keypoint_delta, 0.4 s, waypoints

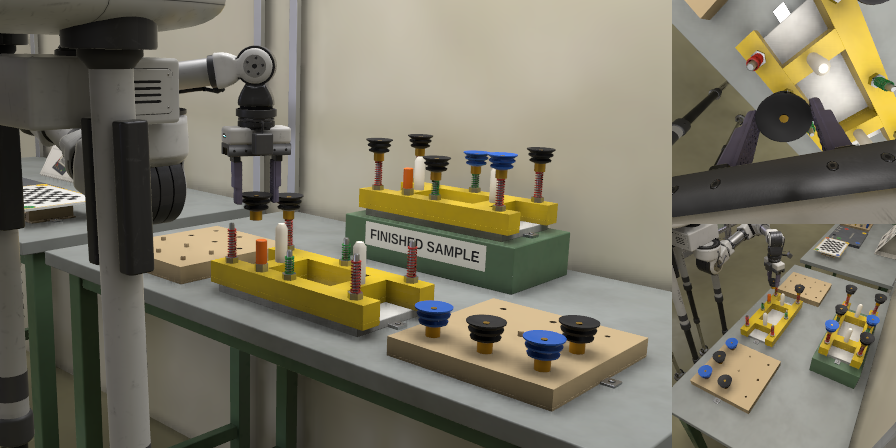R -132 258 1440, 0 100 0, 92 0 39, 55. Base. Camera 407, 0 21 98, 100 -2 0

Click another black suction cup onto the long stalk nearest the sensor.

R455506529509501505487501496 B500500500
